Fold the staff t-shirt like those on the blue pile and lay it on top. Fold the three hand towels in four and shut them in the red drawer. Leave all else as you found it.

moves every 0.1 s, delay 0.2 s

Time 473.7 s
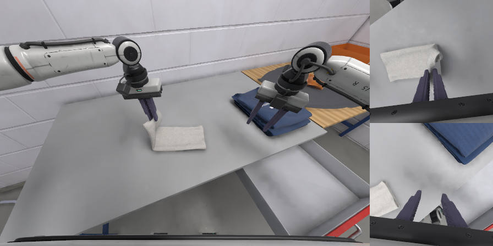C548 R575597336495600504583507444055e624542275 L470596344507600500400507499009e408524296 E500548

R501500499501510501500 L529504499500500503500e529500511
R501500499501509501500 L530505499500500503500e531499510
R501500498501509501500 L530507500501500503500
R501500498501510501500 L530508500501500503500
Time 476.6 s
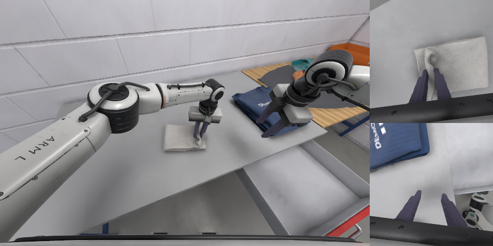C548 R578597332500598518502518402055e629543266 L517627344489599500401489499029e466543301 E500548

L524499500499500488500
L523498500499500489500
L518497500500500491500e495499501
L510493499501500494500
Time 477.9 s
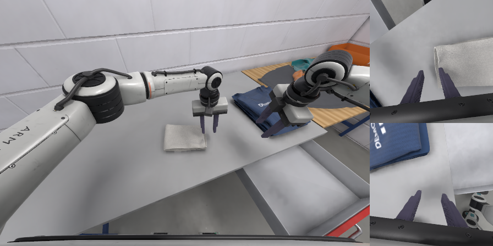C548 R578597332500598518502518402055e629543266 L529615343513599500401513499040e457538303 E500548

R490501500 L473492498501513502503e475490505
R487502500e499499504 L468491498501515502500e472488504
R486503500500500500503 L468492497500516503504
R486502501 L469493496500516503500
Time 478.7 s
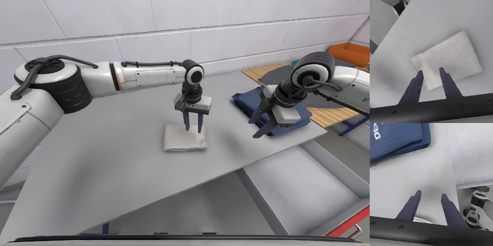C548 R569598332500598518502518402058e626543272 L510610341508600499406508533044e440532305 E500548

R482504500 L478497497500516503500
R482505500 L480498497501516503500e488492498
R481505500 L482498496501516503503e489493498
R481505500 L484499496501516503500e487496497
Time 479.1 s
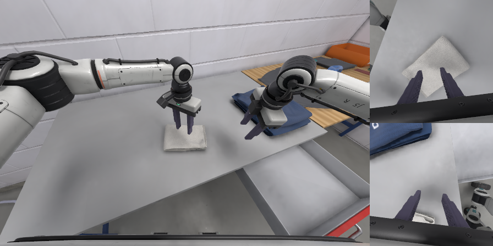C548 R561600332500598518502518402058e621545278 L498608339503600499419503558048e430530304 E500548

R480506501 L485500496502515502500
R479507501 L486501496503515502500
R477507500 L488502496503516502503
R476507500 L488503496502516502500
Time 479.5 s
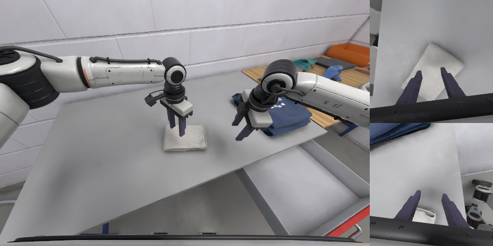C548 R553602332500598518502518402058e617546282 L492608337500600501433499574051e426529303 E500548

R476508501 L489504496502516502500
R475509501 L490504496503516501500
R473509501 L491505496503515501504
R472509501 L492506495503515501500
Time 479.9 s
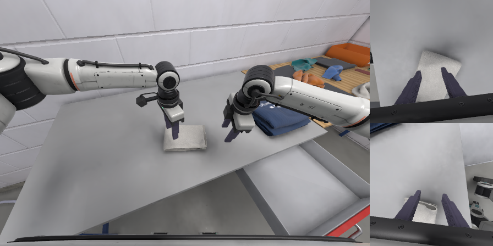C548 R543606332500598518502518402058e610549288 L486609336498600505453494588054e420528302 E500548

R473510501 L493507495503516502500
R475510501 L495507496502514501500e495498498
R478508500 L497506496502511501500
R484506500 L498504497502509501500
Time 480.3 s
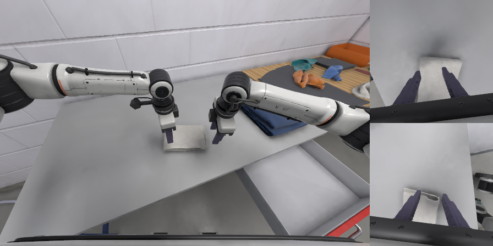C548 R531610333500598518502518402058e601552294 L483612334498599511476489596058e415529300 E500548

R489504500500500500500 L499504498501506501500
R494502501e495498503 L500503499500503500500
Re499497501
hold
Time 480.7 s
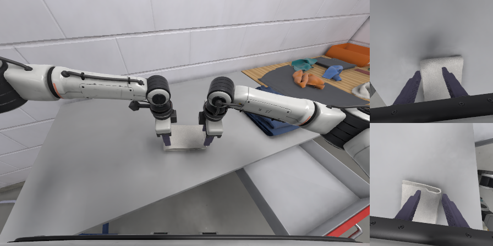C548 R523613333500598518502518402058e594554297 L482614332498599514489486598058e414529300 E500548

hold
R499505499 L500505499501501500500
R498511498 L501511498
R498517497501500500500 L502516496502502500500
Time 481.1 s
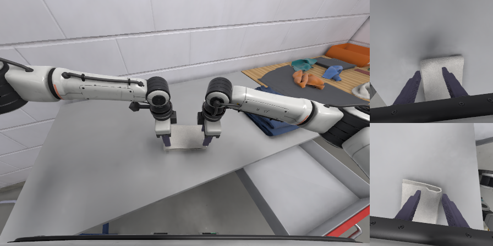C548 R523613333500598518502518402058e594553297 L482614332499599514491486599058e414529299 E500548

R497520497502500500497 L503520496503504500497
R497522496502500500500 L503522496503504500500
R497520496 L503520496503504500500
R498517497501500500500 L503516496502503500500
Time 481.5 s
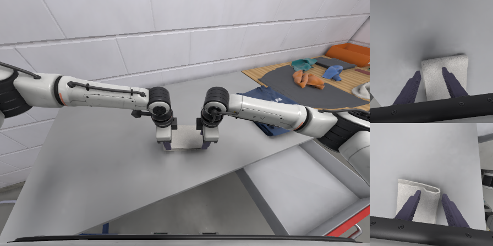C548 R522620332500598519502519402058e593557296 L483621331499599517494483598058e414532300 E500548

R498512499 L502512497502502500500
R499506499
L500501500
hold
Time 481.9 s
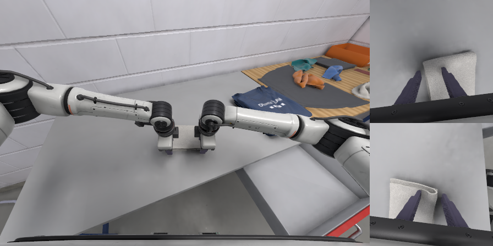C548 R521627330500598520501520402055e593560295 L484628329500598520499480598055e415536300 E500548

R500500500
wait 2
R500501500 L500501500
R500502501 L500502500
R500503501 L500503501
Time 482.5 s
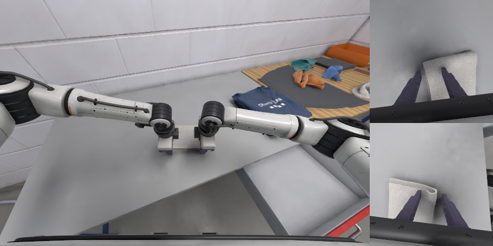C548 R521628330500598521501521402055e593561295 L484629329500598521499479598055e415536300 E500548

R500503500 L500503501
R500504500 L500503500
L500503500
hold
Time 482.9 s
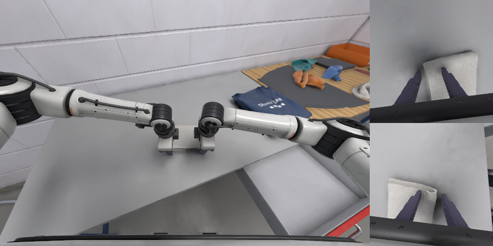C548 R521629330500598521501521402055e593561295 L484630330500598521499479598055e415537300 E500548

R500502501
L500503501
R500503501
hold
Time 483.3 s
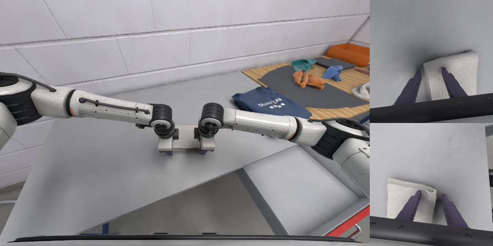C548 R521630331500598521501521402055e593562295 L484630330500598521499479598055e415537301 E500548

R500503501
R500503502501500500493 L500503501501500500493
R500503503502500500500 L500503503502500500500
R500503505503500500486 L500503505503500500486
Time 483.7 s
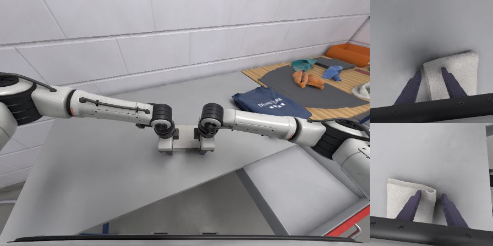C548 R521630331500598521502521402055e593562295 L484630330500598521499479598055e415537301 E500548

R500503506504500500500 L500503506504500500500
R500503508506501501479 L500503508506500500478
R500502505506501500500 L500502509507499500500
R500502505506500500490 L499502511509499500471
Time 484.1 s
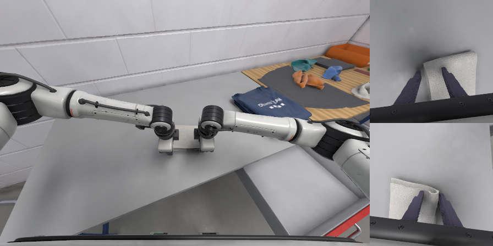C548 R521630333500597526502526403035e593562295 L484630330500597524499476597057e415537301 E500548

R501502506507500500490 L500502507509500500500
R501502505508500500492 L500500505509500500490
R501502505510500500500 L500500504510500500490
R501502505508500500490 L500501504508500500490
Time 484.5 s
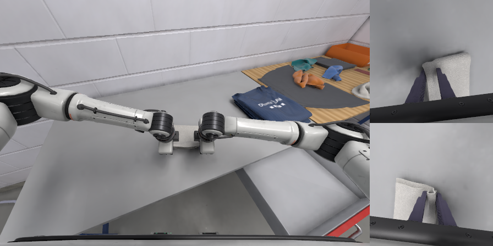C548 R520630334500593537501537407026e594563294 L484629333499593537499463593028e415537301 E500548

R501501505 L500501504504500500490
R501502505501500500490 L500502505
R500501502501500500491
R500502501 L500501501500500500491
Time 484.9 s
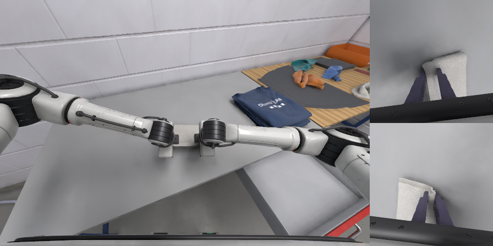C548 R521629336499590544501544410016e595565293 L484629334499590543499457590023e416538301 E500548

L500501500500500500491
R501503501 L500503501
R501504501
hold
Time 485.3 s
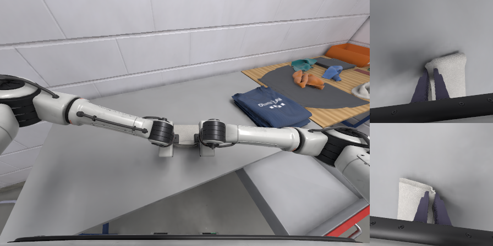C548 R521629336499590545501545411013e595566292 L484629335499590544499456590014e416539301 E500548

L499503501499500500490
hold
R500504501 L499504500499500500496
hold
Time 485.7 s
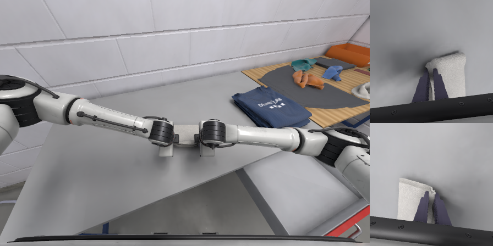C548 R521629336499589545501545411013e595566293 L484629335500590544499456590011e416539301 E500548

R501504501
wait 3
L499504501
hold
R501505501
hold
hold
R501501502498500500500e499504499 L499501502
R501497503e499501500 L499497503
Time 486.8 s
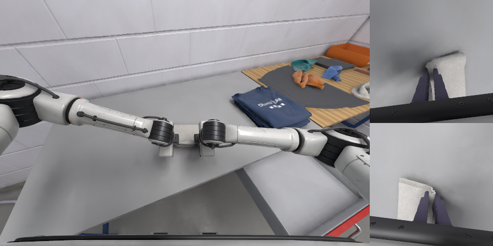C548 R521630336499589545501545411013e595566293 L484629335500590544499456590012e416539301 E500548

R501492505 L499492505498500500500
R501487507499501499490 L499487507
R500484507498501499500 L499484508498500501500
R500481507498500500500 L499482508
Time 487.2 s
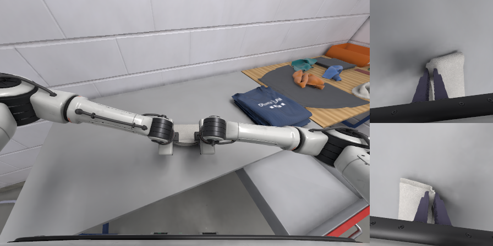C548 R521627337499590544502544410012e595565292 L484627336500590543499457590011e415537300 E500548

R500482507498500500500 L500483507499500500500
R500486505 L500485507
R500489504 L500489505499500500500
R501492503499500500500 L500492503
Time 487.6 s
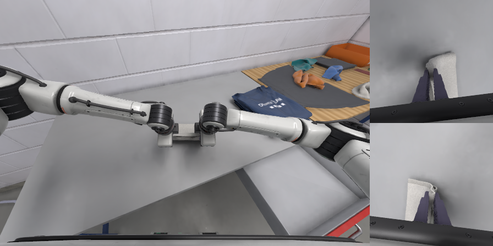C548 R521620340500591540501540409012e594562294 L483620339499591541499459591011e414533300 E500548

R500496502499500500494
R500499501500500500494
R500500500500500500494
L500500500
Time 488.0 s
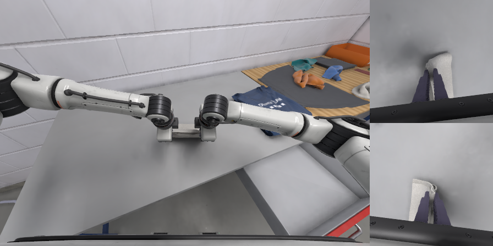C548 R521617341500592539501539408011e593560295 L483616341499592540499460592011e414531300 E500548

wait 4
R500496502 L500495503
R500490505501500500500 L500490505
R500485508 L499485508
R500482510501500500500 L499481510501500500500
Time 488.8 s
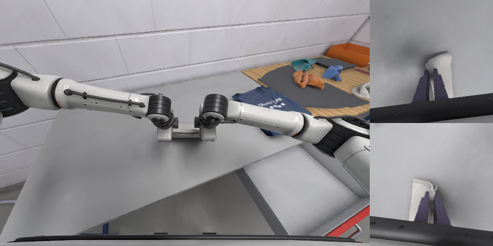C548 R521615342500592540501540408011e593559296 L483615342499592540499460592011e414530299 E500548

R500478513 L500477513502500500500
R500474515501500500500 L500475515e503486499
R499474516502500500500 L499475516501500500500e501485498
R499475517 L499475517502500500500
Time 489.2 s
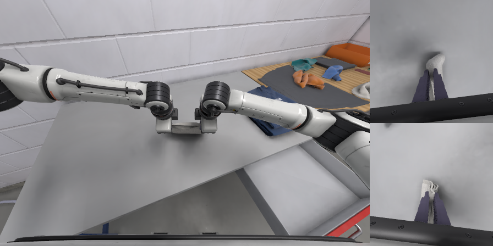C548 R520606347500591541501541409011e592554298 L483606346499591541499459591011e414525299 E500548

R499475517502501500500 L499474517
R499475517502500500500e493483506 L499475517502500500500
R498475518503500500500 L498475518503500500500
R498476519503500500500 L498476519504500500500
